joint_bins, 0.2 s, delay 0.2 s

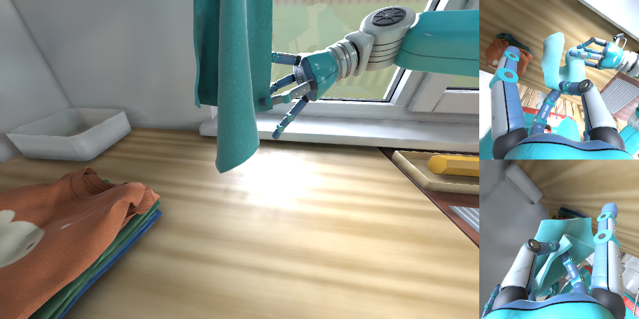R joints 57 42 -53 85 125 -56 -159, 486 -42 176, -13 90 -42, -99 -14 1, 0, tips 0 -8 120, 80 0 120, 0 5 119, -83 0 119. L joints 119 31 -81 76 -61 94 43, 446 15 374, -1 0 -100, 89 -46 -1, 1, tips 0 9 121, 75 0 122, 0 -6 119, -75 0 122. Torso joints 400. Base. Head 0 35. Camera 165 0 268, 82 0 -58, 0 -100 0

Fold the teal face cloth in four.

129 137 125 140 120 135 138 0 128 128 128 128 128 128 128 128 128 128 128 128 127 129 128 128 128 127 129 0 128 128 128 128 128 128 128 128 128 128 128 128 128 128 128 128 128 128
